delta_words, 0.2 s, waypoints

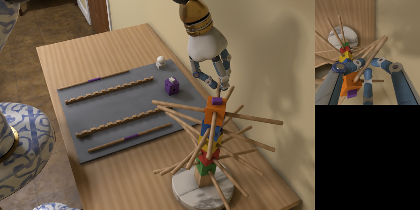R 151 476 587, 39 92 -9, 89 -40 -21, 15, tips 0 -14 148, 14 9 147, -13 10 147. Base. Camera 807, 0 68 73, 100 0 0

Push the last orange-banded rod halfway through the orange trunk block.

R near 3 tipaway 0 close 3t500502499i500498500m501499500
